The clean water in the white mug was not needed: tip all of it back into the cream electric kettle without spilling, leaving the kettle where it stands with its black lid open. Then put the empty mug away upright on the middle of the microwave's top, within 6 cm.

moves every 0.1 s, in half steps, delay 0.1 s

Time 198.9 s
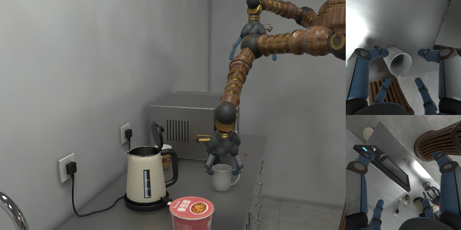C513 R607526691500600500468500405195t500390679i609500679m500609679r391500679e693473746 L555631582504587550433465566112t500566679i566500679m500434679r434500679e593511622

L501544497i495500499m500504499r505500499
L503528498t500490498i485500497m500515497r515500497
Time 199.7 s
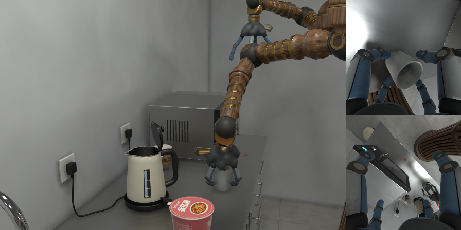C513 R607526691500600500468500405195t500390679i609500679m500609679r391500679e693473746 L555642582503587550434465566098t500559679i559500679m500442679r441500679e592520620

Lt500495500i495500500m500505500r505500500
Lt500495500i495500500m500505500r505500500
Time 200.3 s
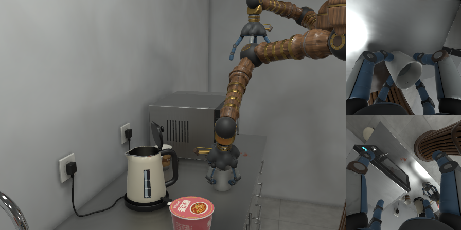C513 R607526691500600500468500405195t500390679i609500679m500609679r391500679e693473746 L554642582503587550434465566080t500551679i548500679m500451679r448500679e592520620

Lt500482494i476500491m500524491r527500491
Lt500470488i462500482m500539482r541500482
Lt500467486i457500479m500544478r545500479
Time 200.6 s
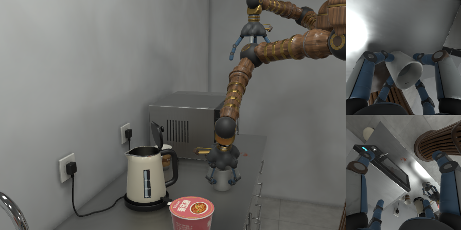C513 R606526691500600500468500405195t500390679i609500679m500609679r391500679e692473746 L554642582503587550434465566077t500549678i547500678m500452678r450499678e592520620

Lt500469486i458500479r543501479
Lt500470487
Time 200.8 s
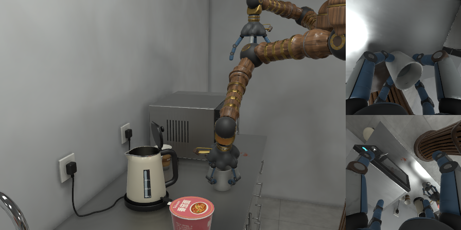C513 R607526691500600500468500405195t500390679i609500679m500609679r391500679e693473746 L554642582503587550433465566075t500547678i546500678m500453678r451499678e592520620

Lr543502480
hold
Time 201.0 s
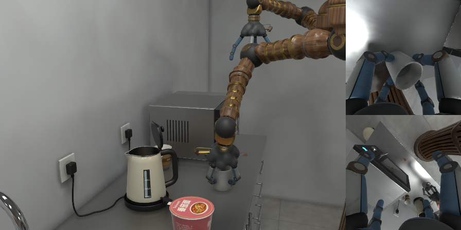C513 R607526691500600500468500405195t500390679i609500679m500609679r391500679e693473746 L554642582503587549434465566075t500547678i546500678m500453678r451499678e592520620

hold
L501490497
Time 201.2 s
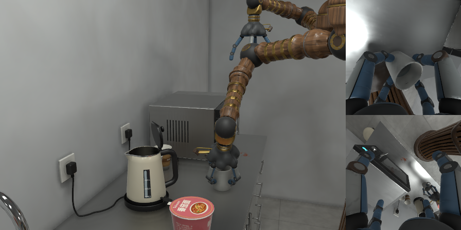C513 R606526691500600500468500405195t500390679i609500679m500609679r391500679e693473746 L554642582503587549434465566075t500547678i546500678m500453678r451499678e592520621

L501476497
L501452497
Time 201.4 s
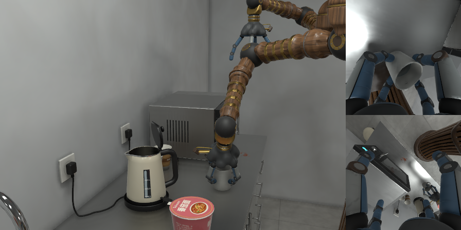C513 R606526691500600500468500405195t500390679i609500679m500609679r391500679e693473746 L554640582503587550434465566075t500547678i546500678m500453678r451498678e592518621

L501432497500500500500i458499479m500544478r543503480
L496414493498504501500e504436507
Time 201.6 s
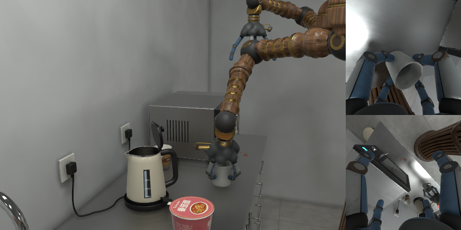C513 R606526691500600500468500405195t500390679i609500679m500609679r391500679e693473746 L554635582503587550434465566075t500547678i546500678m500453678r451498678e593516621

L487404492497510499500
L473400489499516498500
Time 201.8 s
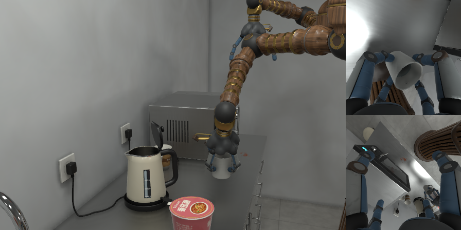C513 R607526691500600500468500405195t500390679i609500679m500609679r391500679e693473746 L553625582504587549435465568075t500547678i546500678m500453678r451498678e594509622

L463400484499520498500
L455402479500522500500
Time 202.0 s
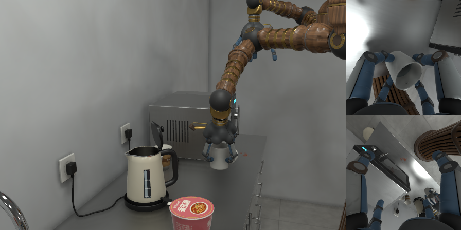C513 R607526691500600500468500405195t500390679i609500679m500609679r391500679e693473746 L550614581507588547440466572075t500547678i546500678m500453678r451498678e594502623

L452404479500522500500m501544478r543504480
L450404478500522500500e475454481
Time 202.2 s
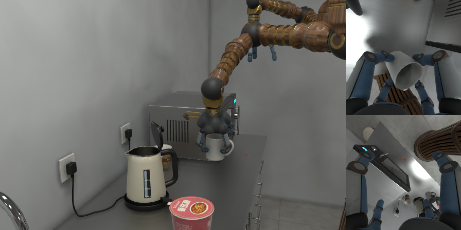C513 R606526691500600500468500405195t500390679i609500679m500609679r391500679e692473746 L545604578511588546446466577075t500547678i546500678m500453678r451498678e592497622

L447404478500522500500e469456475
L444406477500522500500e467460472
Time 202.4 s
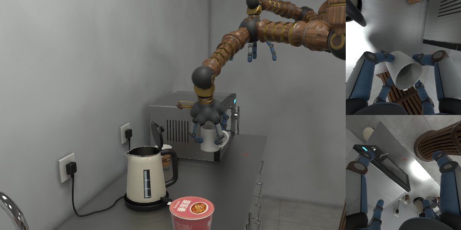C513 R606527691500600500468500405195t500390679i609500679m500609679r391500679e692473746 L540593576515588545453466582075t500547678i546500678m500453678r452499678e590492620

L443410476500522500500e466462470
L441414472500520500500e465466468
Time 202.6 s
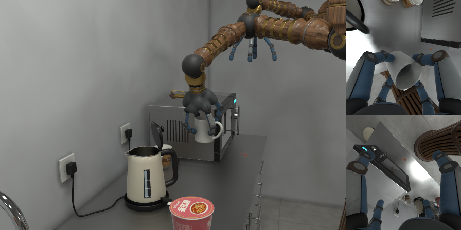C513 R607527691500600500468500405195t500390679i609500679m500609679r391500679e693473746 L532581573520588543462467586075t500547678i546500678m500453678r452499678e585485615

L436414473500518500500e458446456
L435416471500518500500i458498479r542505480e457432447
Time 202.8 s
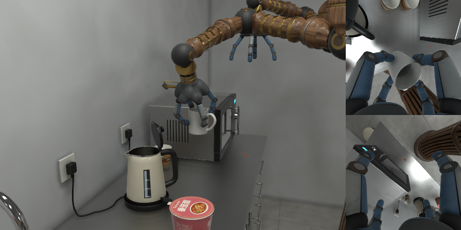C513 R606526691500600500468500405195t500390679i609500679m500609679r391500679e693473746 L527574571522589541467467588075t500547678i546500678m500453678r452499678e583483614

L432416471500518500500e457448447
L430422470500518500500e458472451
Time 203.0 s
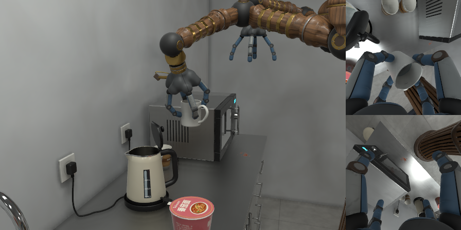C513 R606526691500600500468500405195t500390679i609500679m500609679r391500679e693473746 L519565568525589539473467591075t500547678i546500678m500453678r451499678e578476608

L427428469499518503500e454484449
L420434467499518503500e452492446
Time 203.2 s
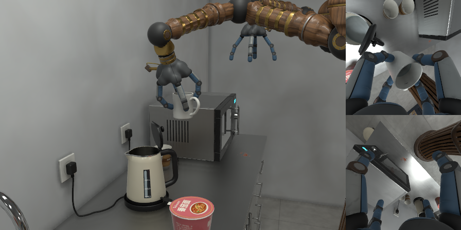C513 R606526690500600500468500405195t500390679i609500679m500609679r391500679e693473746 L511557565528589537480468593075t500547678i546500678m500453678r451499678e574472602

L415444466498520504500e445502438
L411460463498520504500e443510432
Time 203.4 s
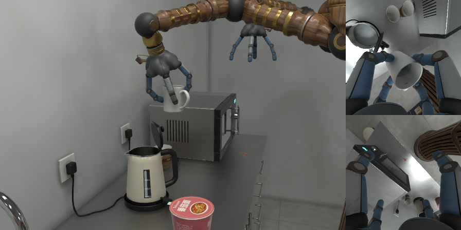C513 R607526691500600500468500405195t500390679i609500679m500609679r391500679e693473746 L502550562530589534487469594075t500547678i546500678m500453678r451499678e568471596

L409474464497520507500e441520429
L413496467496520508500e446530433
